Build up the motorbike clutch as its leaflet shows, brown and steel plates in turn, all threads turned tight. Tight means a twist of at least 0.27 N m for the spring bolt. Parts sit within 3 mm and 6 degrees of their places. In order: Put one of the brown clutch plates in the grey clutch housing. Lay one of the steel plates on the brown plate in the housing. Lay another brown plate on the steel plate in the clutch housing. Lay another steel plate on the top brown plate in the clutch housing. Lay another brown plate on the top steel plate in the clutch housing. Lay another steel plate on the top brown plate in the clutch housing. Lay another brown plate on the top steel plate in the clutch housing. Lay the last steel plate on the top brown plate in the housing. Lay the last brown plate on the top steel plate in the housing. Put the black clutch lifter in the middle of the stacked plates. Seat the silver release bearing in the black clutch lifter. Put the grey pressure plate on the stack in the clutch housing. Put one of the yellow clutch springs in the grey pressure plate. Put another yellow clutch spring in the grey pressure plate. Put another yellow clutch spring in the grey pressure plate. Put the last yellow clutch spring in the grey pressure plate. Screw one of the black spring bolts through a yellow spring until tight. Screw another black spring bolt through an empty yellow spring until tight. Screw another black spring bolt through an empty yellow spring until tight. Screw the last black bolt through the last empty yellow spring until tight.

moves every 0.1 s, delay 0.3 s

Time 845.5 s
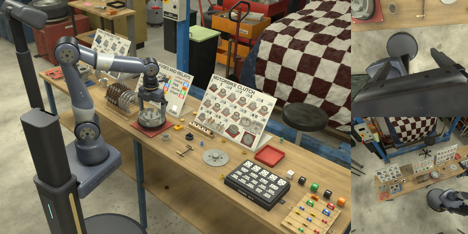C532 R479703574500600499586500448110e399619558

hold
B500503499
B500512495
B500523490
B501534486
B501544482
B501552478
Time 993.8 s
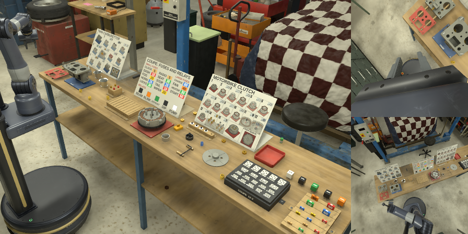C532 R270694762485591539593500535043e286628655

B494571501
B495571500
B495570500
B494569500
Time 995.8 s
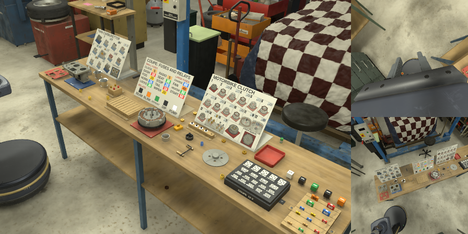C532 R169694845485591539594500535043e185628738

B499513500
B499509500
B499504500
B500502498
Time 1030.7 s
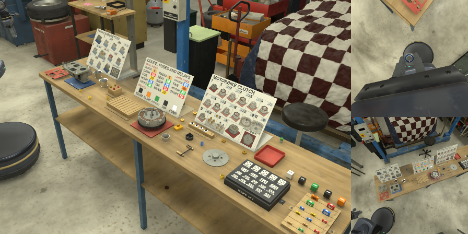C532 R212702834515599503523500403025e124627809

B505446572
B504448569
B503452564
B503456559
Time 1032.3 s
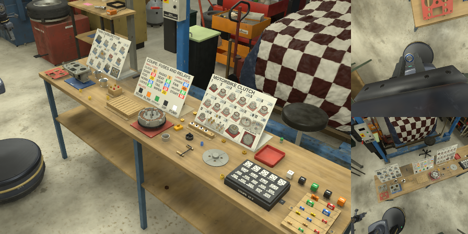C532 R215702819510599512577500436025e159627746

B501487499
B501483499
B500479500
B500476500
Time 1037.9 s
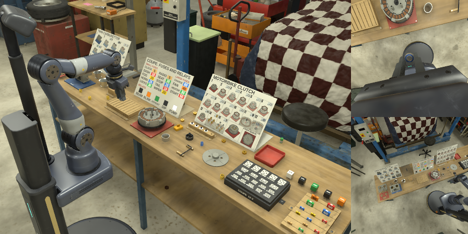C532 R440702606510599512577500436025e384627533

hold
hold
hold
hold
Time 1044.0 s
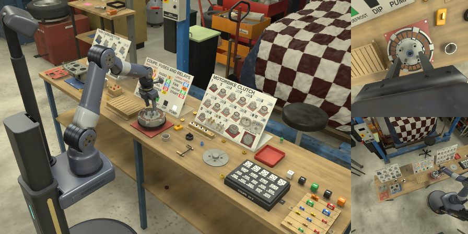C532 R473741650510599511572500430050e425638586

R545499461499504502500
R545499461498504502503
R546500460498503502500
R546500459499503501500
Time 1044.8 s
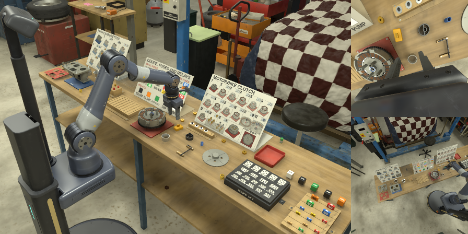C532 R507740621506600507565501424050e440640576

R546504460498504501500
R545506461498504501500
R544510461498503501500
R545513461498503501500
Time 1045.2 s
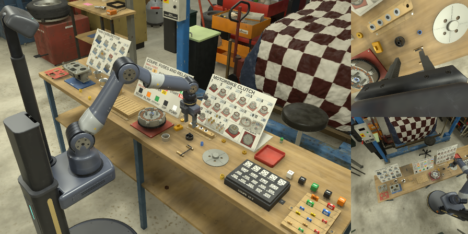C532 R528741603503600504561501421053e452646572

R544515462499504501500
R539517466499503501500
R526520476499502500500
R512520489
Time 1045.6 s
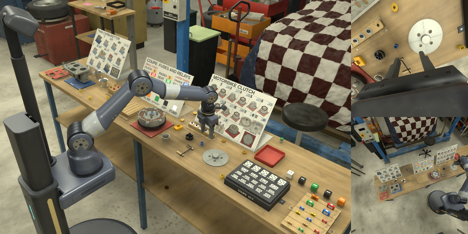C532 R548746586500600501557501418053e467659567

R504512496
hold
hold
hold
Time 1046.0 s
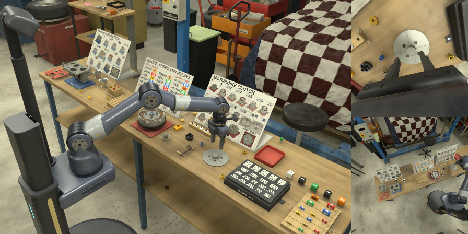C532 R558754577500600501554501416053e477672563

hold
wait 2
R498499500
hold
hold
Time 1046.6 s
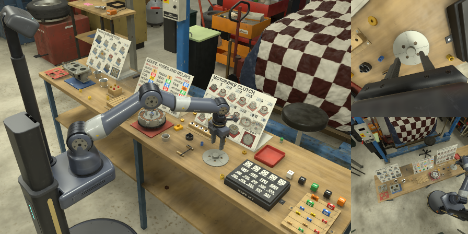C532 R558755577500600500554500416053e477672563

hold
R497495496
R496492494
R497498494
R498506497
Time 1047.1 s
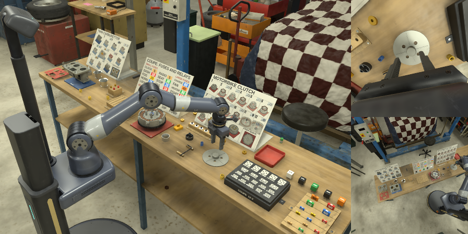C532 R558754577500600500554500416053e477672563

R498506499
R499501500499501500500
hold
R499499500500500500500
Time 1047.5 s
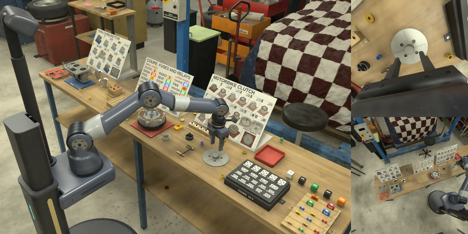C532 R557755575500600500554500416053e477671562

R499501500501500500494
R499511500
R499521499500500500495
R499525499
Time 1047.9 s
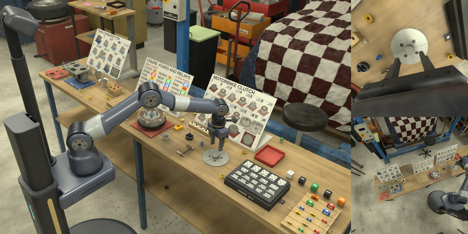C532 R557755576500600500554500416053e477671562

R499525500
R499522500
R499517500
R499509499
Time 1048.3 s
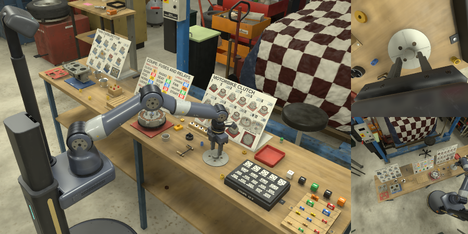C532 R557764575500600500554500416045e478674562

hold
R499499500
hold
R499499500500500500460
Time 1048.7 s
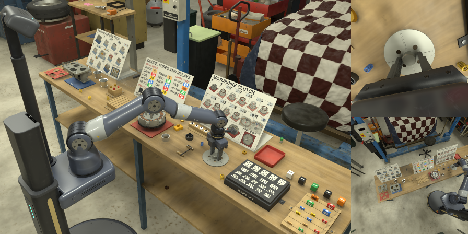C532 R557771575500600500554500416045e480678563

R499499499500500500460
R499499499500500500461
hold
hold
hold
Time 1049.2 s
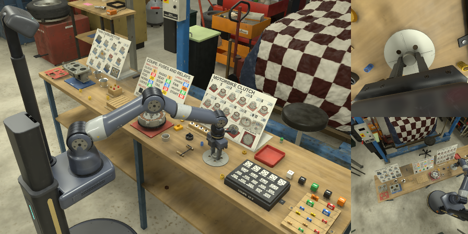C532 R557771576500600500554500416035e480678563

hold
R499485500
R499471500
R499462500
R496460502500499500500
R484464513
R471470525500498500500
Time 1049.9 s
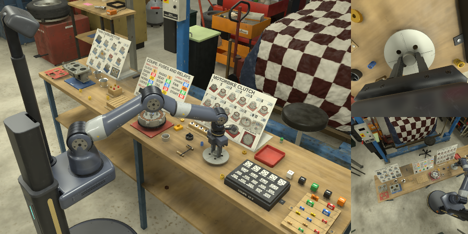C532 R557765576500600500554500416035e479675562

R460480534500497500500
R454488539500496500500
R451491542500496500500
R451491542500496500500
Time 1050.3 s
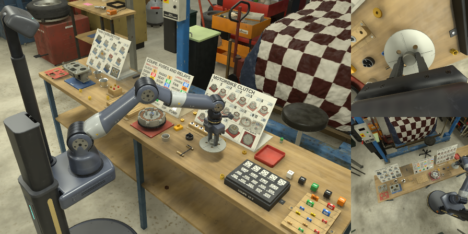C532 R552752580500600500555500416035e472664564

R451492541500497501500
R451492541500497501500
R451491542500496500500
R451491542500496500500
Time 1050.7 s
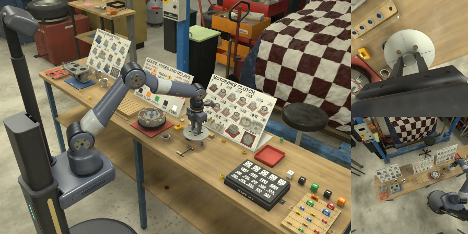C532 R530746600501600500560499420035e458651572

R451491542500496501500
R451492541500496501500
R451492541500496501500
R453492541500497501500
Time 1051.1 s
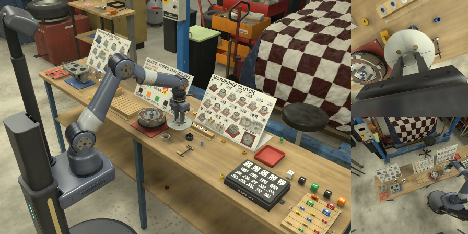C532 R509743618501600499564499424035e445644578

R452491542500497500500
R454493540501496500500
R467501527
R480509516500499501500
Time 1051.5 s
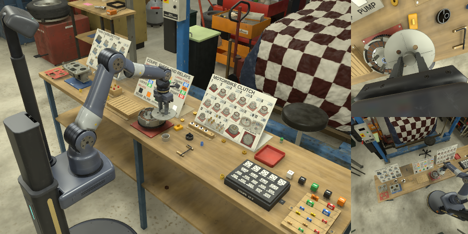C532 R487740637500600498569499427035e435641584

R492508506
R499502501
hold
hold
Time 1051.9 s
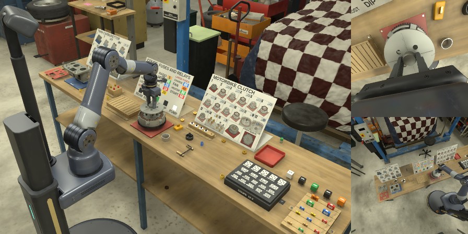C532 R472741650500600498571499430035e429641590

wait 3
R500499498
hold
R500498498
hold
hold
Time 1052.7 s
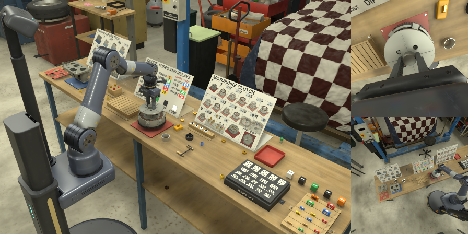C532 R472742650500600498571499430035e429642591

hold
R500499499
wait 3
R500499499
R500501499
R500503499501500500500
R500504499
R500504498
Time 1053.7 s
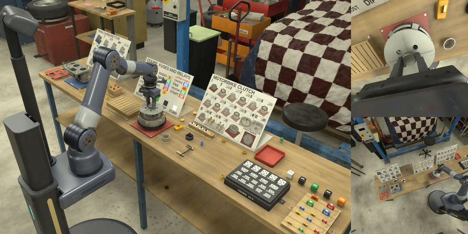C532 R472742650500600498571499430035e429642591

R500504499
R500504499
R500504499
R500504498
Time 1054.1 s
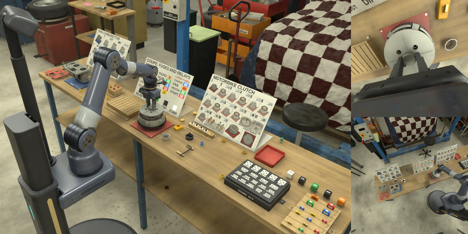C532 R472744650500600499571500430035e429642591

R500504499
R500504499
R500503499
R499503499
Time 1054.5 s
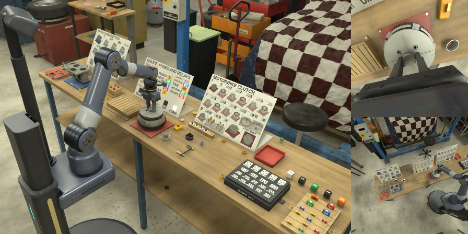C532 R472747650499600499571500430035e430643592

R499504498
R500504498
R500504499
R500504499
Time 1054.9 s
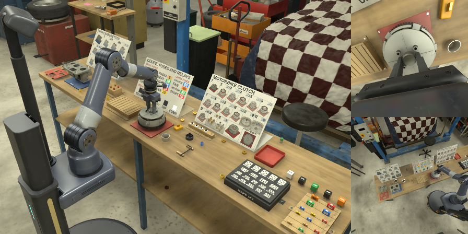C532 R472749650500600499571500430035e431644593

R500504499
R500503499
hold
hold
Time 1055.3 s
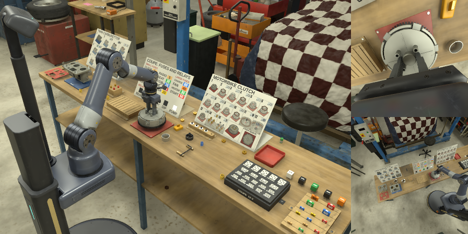C532 R472752650500600499571500430035e431644594

R500500499500500500510
R500500498500500500508
hold
hold
hold
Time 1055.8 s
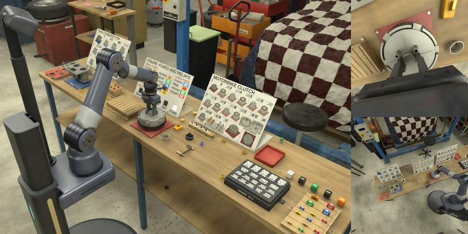C532 R472752650499600499571500430035e432645594

hold
R499487499
R499475499500500500496
R500472499
R501478497
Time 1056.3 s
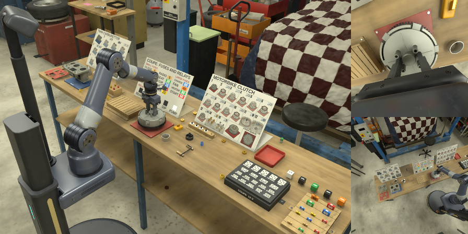C532 R472752650499600499571500430043e432645594

R508486489500504500500
R516492479500508500497
R526496467500513500500
R534498457500517500500
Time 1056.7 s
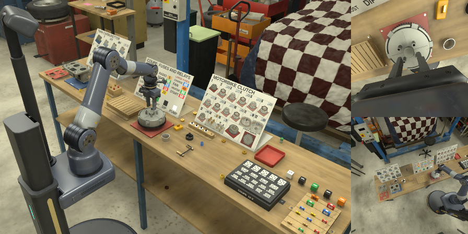C532 R473741649500600499571500429039e429641590

R537499452500519500500
R538499452500519499500
R538500452500519499500
R539500451500519500500
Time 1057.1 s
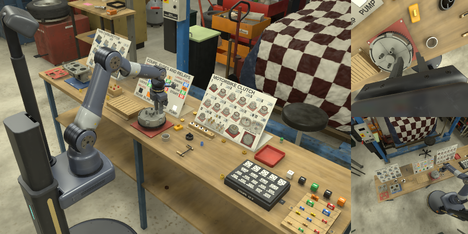C532 R485740634499600500554500416036e432639583

R538500452500519500500
R538500452499519499500
R538499451499520499500
R538499452500519500500
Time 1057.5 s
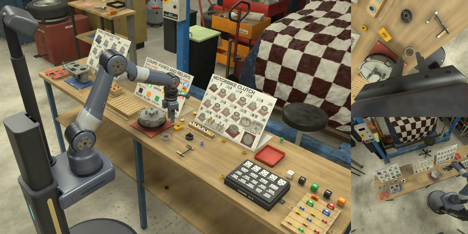C532 R502740613499600500527501404036e439639575

R538500452500519500500
R538500452499519500500
R538501452499519499500
R538504452500519499500
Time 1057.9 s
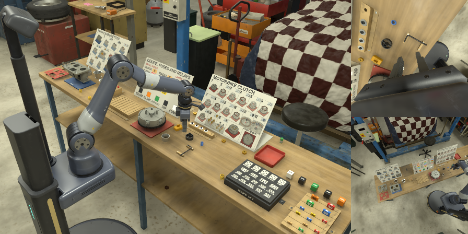C532 R517740594499600500501500400036e447641567

R537506453500519500500
R537508453500519500500
R538511453500518499500
R537512453499518499500
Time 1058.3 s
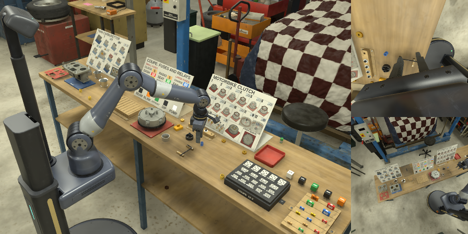C532 R534741573500600500471500404036e458648559

R536513454499518500500
R533514458500517499500
R523518470500512499500
R511519485500506499500
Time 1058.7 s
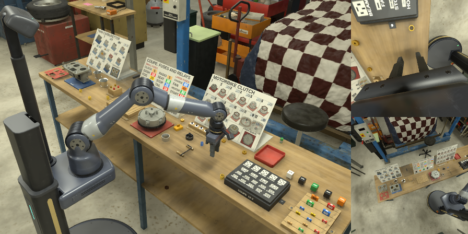C532 R553746549499600500442500418036e471660550

R504512496
R500503499
hold
hold
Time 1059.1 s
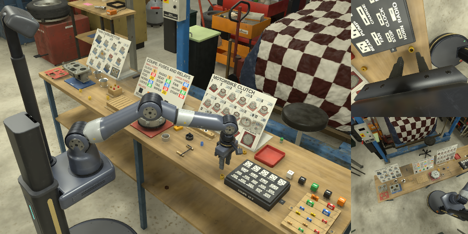C532 R562754539500600500431500428036e480674544

hold
hold
R499499501
R498499502
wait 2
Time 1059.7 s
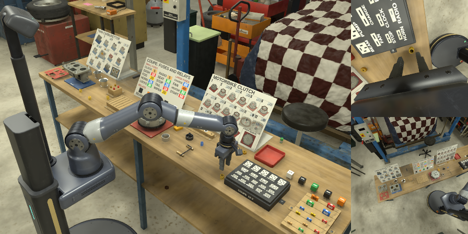C532 R562755538500600500431500428036e480674543

hold
R497510498500501500495
R496522497500501500492
R496527498
R497526498
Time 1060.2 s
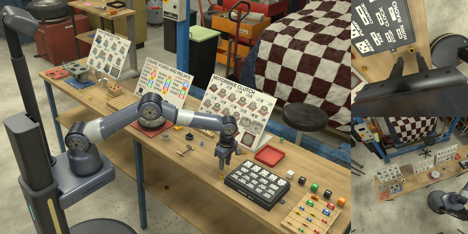C532 R562755539500600500431500428036e480674544

R498523499
R498518500
R499510500
hold
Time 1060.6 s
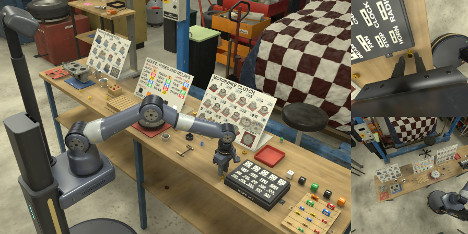C532 R561766538500600500430500428028e481677543

hold
hold
R499499500500500500472
hold
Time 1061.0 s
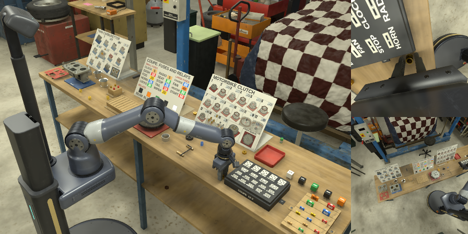C532 R561771538500600500430500428028e482679543

hold
hold
hold
hold
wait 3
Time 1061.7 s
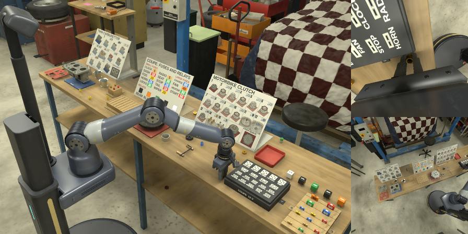C532 R561771538500600500430500428018e482679543

hold
R499486500
R498472500
R498464500
R497464502500499500500
R489464511500497500500
R478469523500494500500
